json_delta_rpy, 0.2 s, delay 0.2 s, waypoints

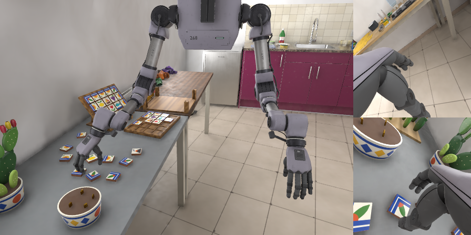R 511 -447 57, 0 0 -100, 84 -54 0, 65, tips 15 7 124, 24 87 125, 5 87 125, -11 40 66, -27 38 59. L 518 346 84, 0 0 -100, -100 0 0, 96, tips 15 12 123, 26 -105 124, 5 -106 125, -16 -106 122, -40 -102 103. Base. Camera 1287 97 676, -89 -19 -41, -20 98 -2

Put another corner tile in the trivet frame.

{"right": {"position": {"x": -0.4, "y": 0.1, "z": -0.3}, "rotation": {"roll": -0.4, "pitch": 0.1, "yaw": 0.9}, "thumb": {"thumb_x": 0.1, "thumb_y": -0.3, "thumb_z": 0.0}, "index": {"index_x": -0.4, "index_y": 0.2, "index_z": 0.0}, "middle": {"middle_x": 0.0, "middle_y": 0.2, "middle_z": 0.0}, "ring": {"ring_x": -0.2, "ring_y": 0.2, "ring_z": -0.6}, "little": {"little_x": -0.3, "little_y": -0.1, "little_z": -0.3}}, "left": {"position": {"x": -0.2, "y": -0.3, "z": -0.2}}, "base": {"forward": -0.5, "left": 0.1, "turn_left": 0.0}}
